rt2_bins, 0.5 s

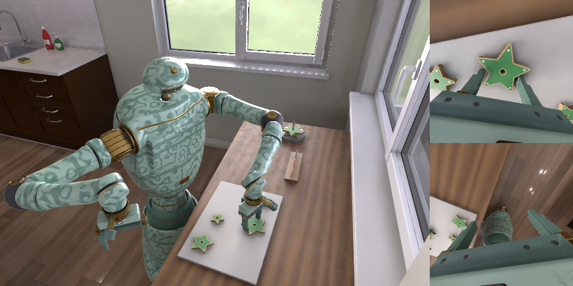R 364 -396 221, 0 -1 -100, -50 -86 1, 110. L 503 47 26, 1 0 -100, -4 -100 0, 69. Base. Camera 955 -594 943, -58 58 -56, 72 69 -4

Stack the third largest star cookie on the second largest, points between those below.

0 128 128 128 128 128 128 0 128 128 128 127 128 129 109 128 128 128
